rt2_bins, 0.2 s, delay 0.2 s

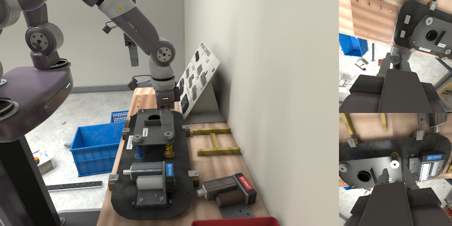R 495 -85 125, 0 0 -100, 9 -100 0, 41. L 378 210 240, 0 0 -100, 8 -100 0, 28. Base. Camera 512 -696 497, -1 88 -48, 100 -2 -5

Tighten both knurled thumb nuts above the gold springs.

0 129 128 128 128 128 128 143 132 109 124 127 128 156 251 128 128 128
